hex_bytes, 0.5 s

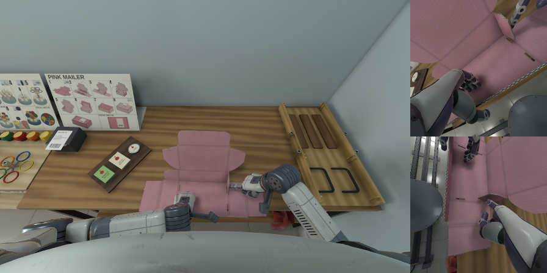R 198 689 191, 28 94 -19, -77 34 54, 0, tips 26 83 87, 28 145 96, 6 40 64, -10 37 59, -21 38 54. L -58 721 146, 0 98 -19, -4 -19 -98, 58, tips 15 -10 124, 21 -82 126, 4 -84 125, -12 -84 122, -27 -86 110. Base. Head 0 54. Camera 1525, 0 81 58, 100 0 0

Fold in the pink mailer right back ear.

A2D9CC7DB803921B37FFF8008008007EA81E7D6800800800800800800800800800800800800800800800588800800800800800800800800800800800800800800800800800800800800
